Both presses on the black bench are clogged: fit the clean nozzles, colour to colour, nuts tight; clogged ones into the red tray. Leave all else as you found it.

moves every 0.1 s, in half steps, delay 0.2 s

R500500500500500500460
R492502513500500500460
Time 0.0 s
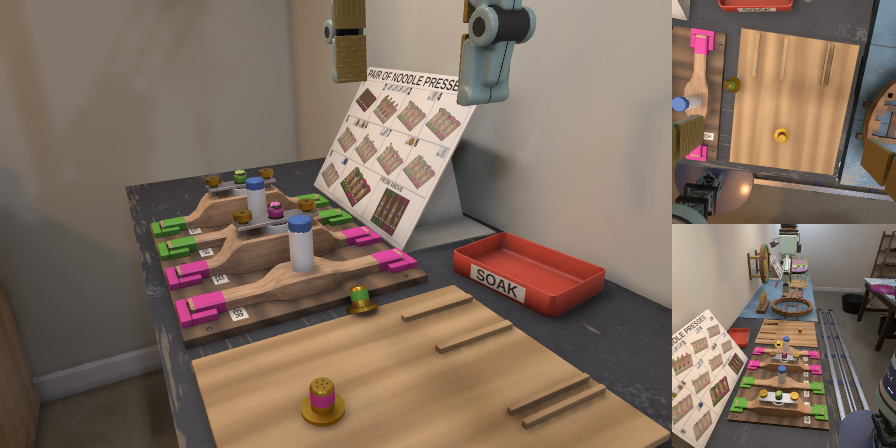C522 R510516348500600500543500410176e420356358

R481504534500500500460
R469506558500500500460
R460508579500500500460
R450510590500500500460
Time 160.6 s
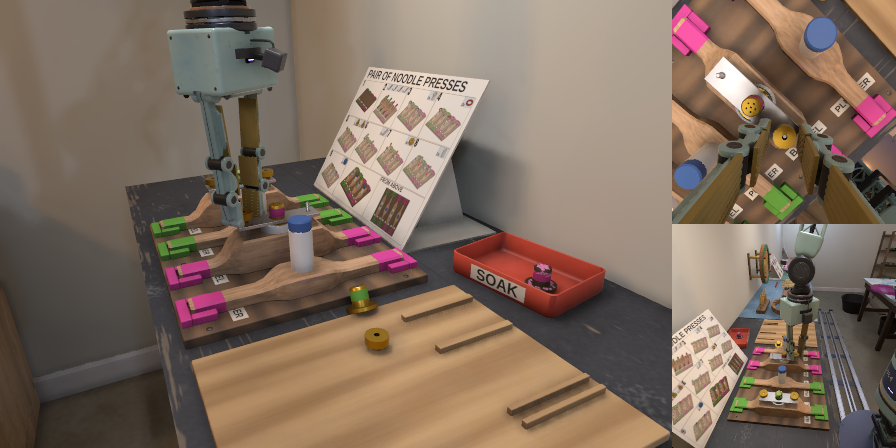C522 R461563414500600500465500406035e429365402

R500500500500422500500
R500500500500422500500
R500500500500424500500
R500500500500422500500
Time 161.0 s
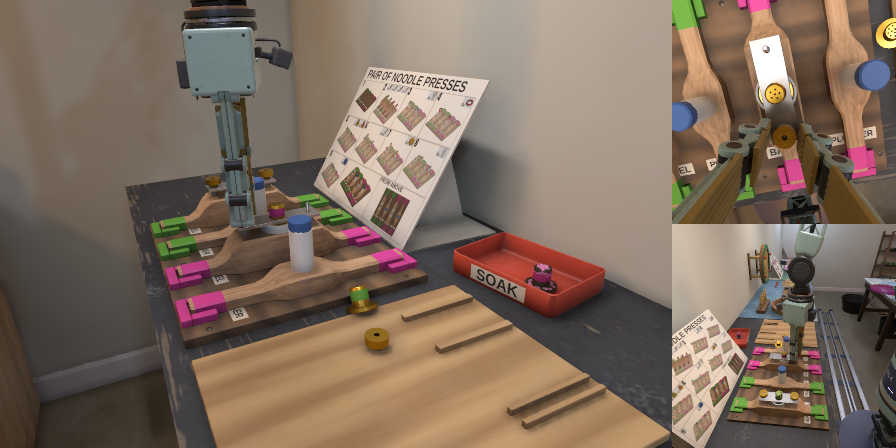C522 R461563414500600500524500403035e429365401

R500500500498420500500
R500500500498420500500
R500500500500422500500
R500500500500424500500
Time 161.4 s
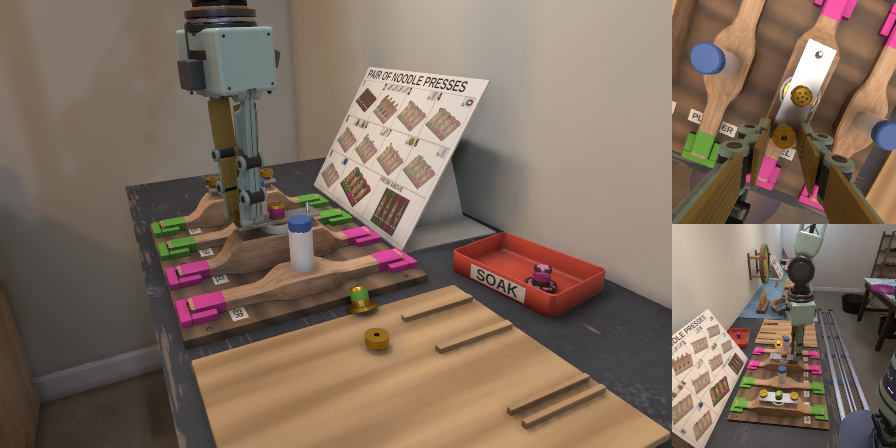C522 R461563414500600500576500435035e429365402

R500500500500424500500
R500500500500424500500
R500500500500424500500
R500500500500422500500
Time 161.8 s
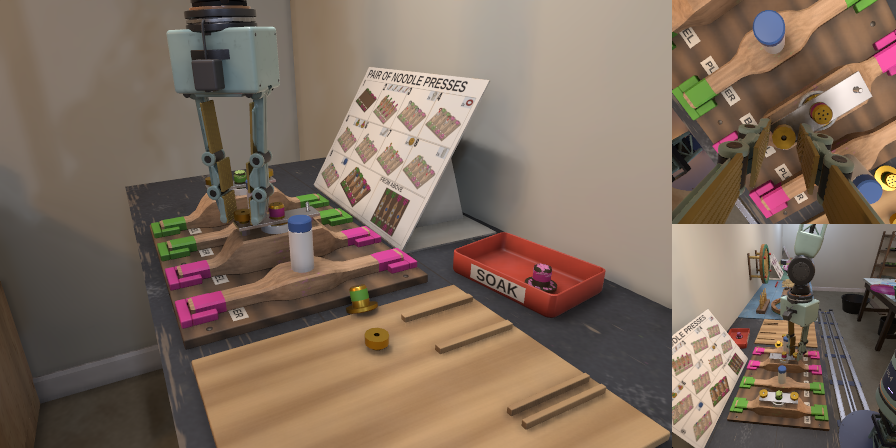C522 R461563414500600500599500488035e429365402

R500500500500422500500
R500500500500422500500
R500500500500422500500
R500500500500422500500
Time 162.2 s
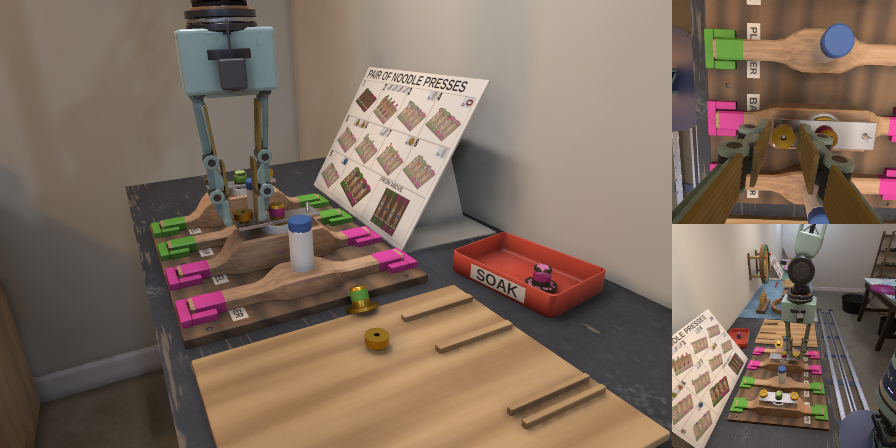C522 R461563414500600500588500547035e429365402

R500500500500422500500
R500500500500422500500
R500500500500422500500
R500500500500426500500
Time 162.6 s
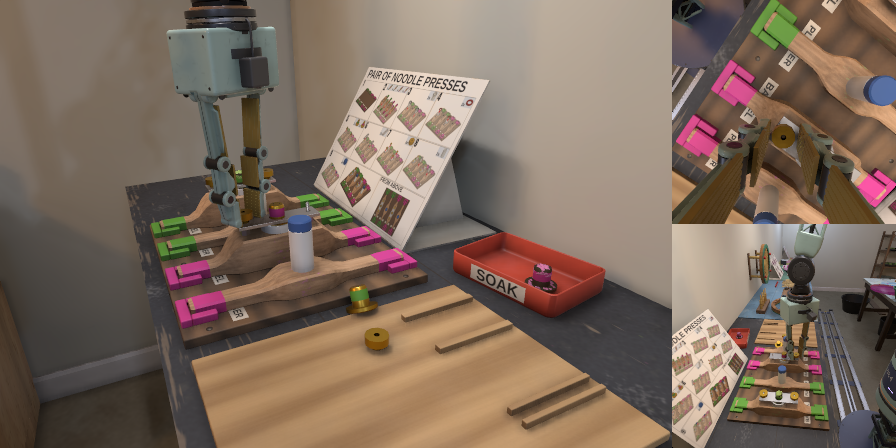C522 R461563414500600500545500589035e429365402

R500500500500434500500
R500500500500450500500
R500500500500476500500
hold
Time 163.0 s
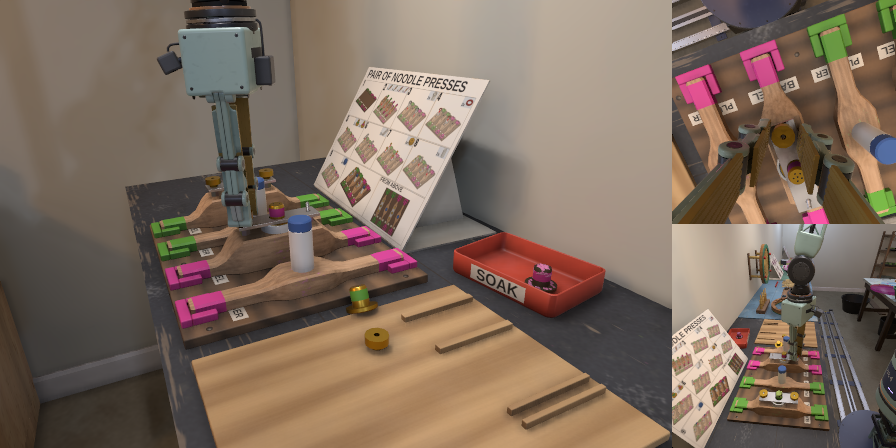C522 R461563414500600500493500600035e429365402

hold
R500500500500500500481
hold
hold
hold
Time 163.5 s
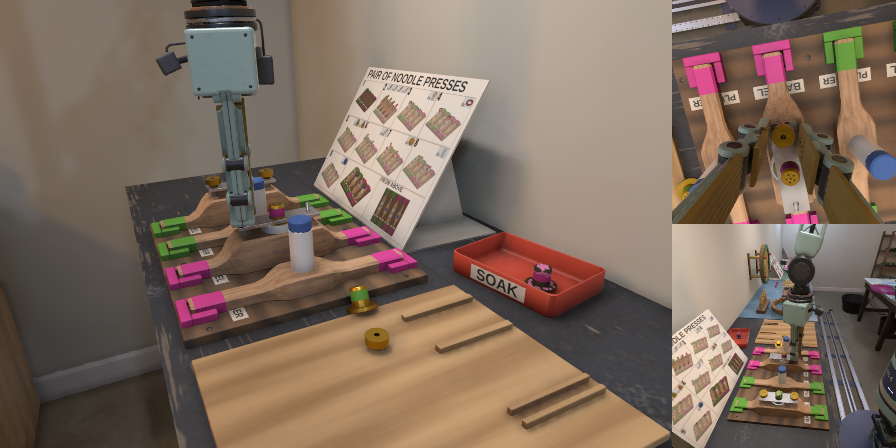C522 R461563414500600500487500599033e429365402

hold
hold
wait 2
R500500500500528500500
R500500500500554500500
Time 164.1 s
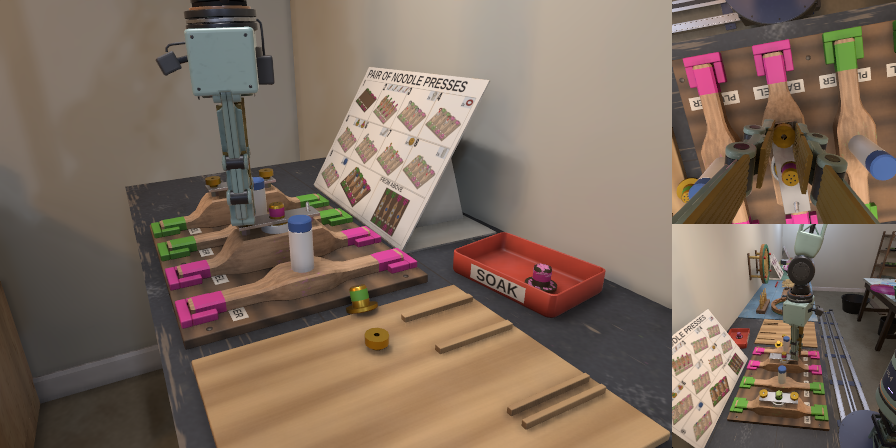C522 R461563414500600500487500599025e429365402

R500500500500568500500
R500500500500574500500
R500500500500578500500
R500500500500578500500
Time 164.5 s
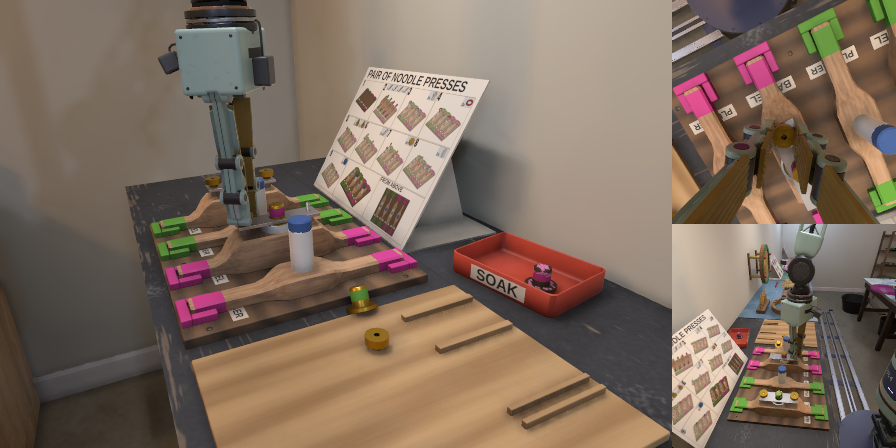C522 R461563414500600500529500596025e429365402

R500500500500576500500
R500500500500576500500
R500500500500578500500
R500500500500580500500
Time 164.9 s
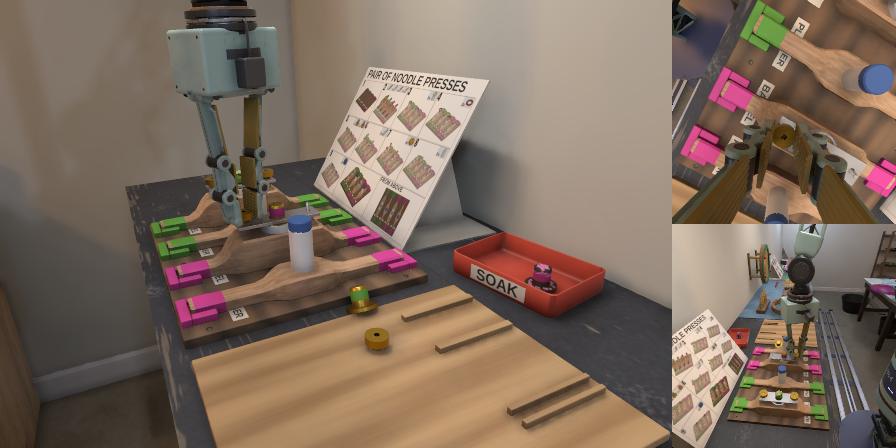C522 R461563414500600500578500563025e429365402

R500500500500580500500
R500500500500578500500
R500500500500578500500
R500500500500576500500
